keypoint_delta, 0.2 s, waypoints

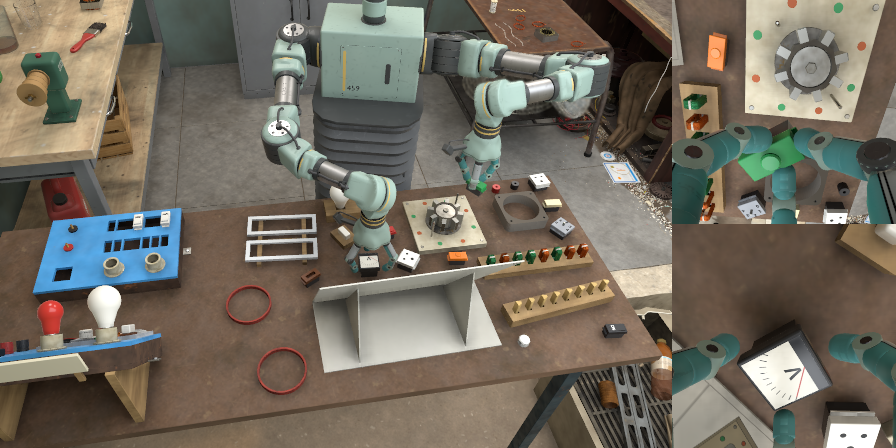R 91 1057 857, 0 100 0, 83 0 56, 72, tips 0 -44 147, 38 22 146, -38 22 147. L 352 903 996, 0 100 0, -70 0 71, 21, tips 0 17 145, 16 -9 146, -18 -10 146. Base. Camera 1903, 0 73 68, 100 -1 0

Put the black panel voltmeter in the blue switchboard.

R500499500511501505491500493t500507500i495497500m505496500 L501501499509500490490500510t500493497i486506493m515505493 B500500500
